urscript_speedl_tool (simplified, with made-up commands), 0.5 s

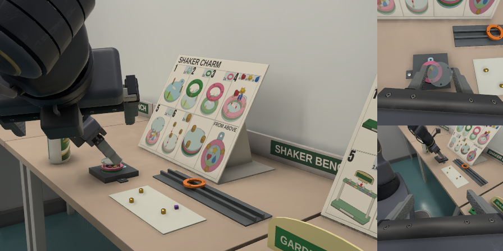R -127 105 467, -11 51 85, 98 -8 17, 110. L -185 314 994, 53 80 29, 48 0 -88, 52. Camera 370, 0 23 97, 100 -1 0

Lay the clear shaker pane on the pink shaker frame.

right: speedl(in_tool([0.000, 0.000, 0.000, 0.00, 0.00, 0.00]), a=5)
right: rq_move(0)
left: speedl(in_tool([-0.021, -0.027, -0.003, -0.02, 0.01, 0.02]), a=5)
left: rq_move(144)
